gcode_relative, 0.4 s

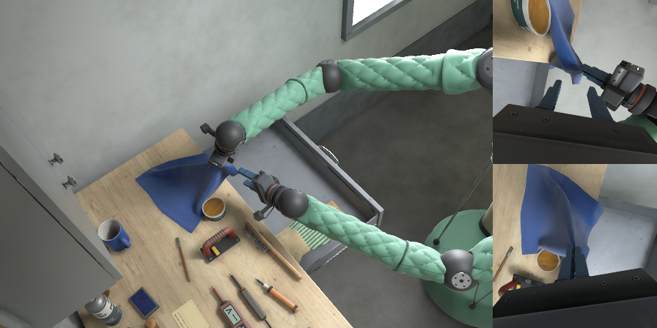R 857 -664 1053, 17 -34 -93, -89 -46 0, 4. L 822 -560 1053, 20 -95 -24, 5 -24 97, 50. Camera 1169 211 2376, -24 -51 -83, -81 58 -12

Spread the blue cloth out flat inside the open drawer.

T1 G91 G1 X-1.1 Y-0.8 Z0.9 A0.0 B0.0 C0.0 S0.0
T2 G91 G1 X-0.5 Y0.4 Z0.4
